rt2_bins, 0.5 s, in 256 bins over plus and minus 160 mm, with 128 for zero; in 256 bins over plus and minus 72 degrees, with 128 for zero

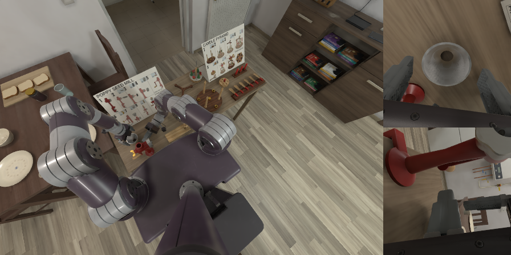R 359 102 74, -40 90 -20, 1 22 98, 0. L 427 172 89, -2 0 -100, 75 -66 -1, 94. Base. Camera -10 -31 912, 30 -20 -93, -56 -83 0

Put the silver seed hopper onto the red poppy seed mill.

0 128 128 128 128 128 128 255 125 126 103 128 126 128 0 128 128 128
